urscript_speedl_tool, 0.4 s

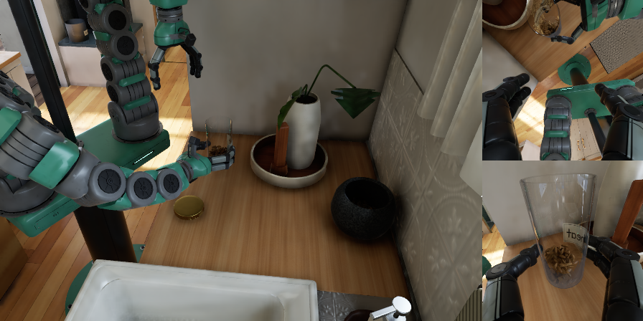R -59 594 810, 52 16 84, 85 -1 -52, 62, tips 0 -39 145, 12 40 146, -12 40 146. L -164 408 869, 0 100 0, -74 0 -67, 100, tips 0 59 145, 12 -58 147, -12 -58 147. Camera 1600, 0 62 79, 100 -1 0

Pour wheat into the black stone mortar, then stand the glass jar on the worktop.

speedl(in_tool([-0.067, -0.060, 0.030, 0.01, 0.01, 0.01]), a=5) # right
rq_move(160) # right
set_thumb([0.000, 0.000, 0.000]) # right
set_index([0.000, 0.000, 0.000]) # right
set_middle([0.000, 0.000, 0.000]) # right
speedl(in_tool([0.000, 0.000, 0.000, 0.00, 0.00, 0.00]), a=5) # left
rq_move(52) # left
set_thumb([0.000, 0.000, 0.000]) # left
set_index([0.000, 0.000, 0.000]) # left
set_middle([0.000, 0.000, 0.000]) # left
